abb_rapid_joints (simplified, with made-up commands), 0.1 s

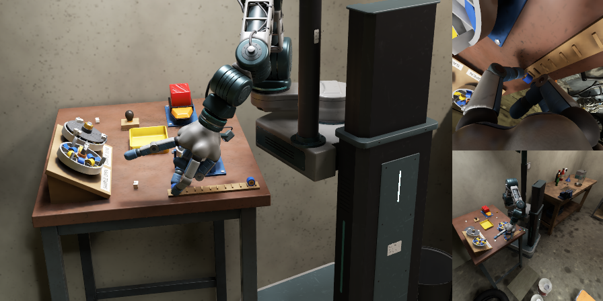R joints -59 -82 30 104 35 32 -38, -74 536 26, 20 46 -87, -91 41 0, 25, tips 0 -22 158, -23 0 99, 0 22 158, -126 0 136. Torso joints 544. Base. Camera -1363 1110 714, 81 -44 -40, -49 -87 -3
MoveAbsJ [-58.7,-82.5,30.0,103.7,34.9,32.5,-37.5], v10, fine, tool0;
g_MoveTo 25.1;
Set_thumb [0.0,-22.3,157.7];
Set_index [-23.4,0.0,98.5];
Set_middle [0.0,21.8,157.6];
Set_ring [-126.4,0.0,135.6];
Set_torso [544.1];
Set_base [0.0,0.0,0.0];

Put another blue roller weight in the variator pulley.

g_MoveTo 12.6;
Set_thumb [0.0,-13.3,157.7];
Set_index [-23.4,0.0,99.3];
Set_middle [0.0,15.8,157.6];
Set_ring [-125.7,0.0,135.8];
